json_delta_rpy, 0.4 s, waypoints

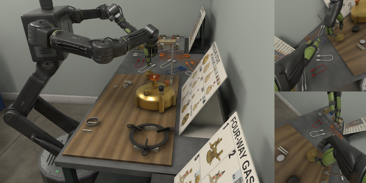R 541 -22 119, -1 0 -100, 4 100 0, 37, tips 15 21 124, 24 73 125, 6 73 125, -10 40 66, -21 39 59. L 440 140 184, -5 1 -100, -98 19 5, 29, tips 55 -104 74, 27 -143 97, 5 -153 102, -17 -145 97, -40 -123 85. Base. Camera 492 -1297 601, -2 89 -46, 100 -1 -5

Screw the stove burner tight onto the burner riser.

{"right": {"position": {"x": 0.4, "y": 1.4, "z": -19.4}, "rotation": {"roll": 0.3, "pitch": -0.3, "yaw": 0.5}, "thumb": {"thumb_x": 0.2, "thumb_y": 0.1, "thumb_z": 0.0}, "index": {"index_x": 0.1, "index_y": 0.4, "index_z": 0.2}, "middle": {"middle_x": 0.0, "middle_y": -0.1, "middle_z": 0.0}, "ring": {"ring_x": -0.1, "ring_y": -0.1, "ring_z": 0.0}, "little": {"little_x": 0.3, "little_y": 0.0, "little_z": 0.0}}, "left": {"position": {"x": -0.3, "y": -0.6, "z": 0.6}, "grip": 0.30, "thumb": {"thumb_x": -0.3, "thumb_y": -0.4, "thumb_z": 0.0}, "index": {"index_x": 0.1, "index_y": -0.1, "index_z": 0.1}, "ring": {"ring_x": 0.0, "ring_y": -0.3, "ring_z": -0.6}, "little": {"little_x": -0.1, "little_y": 0.0, "little_z": 0.0}}, "base": {"forward": 0.0, "left": -0.1, "turn_left": 0.0}}
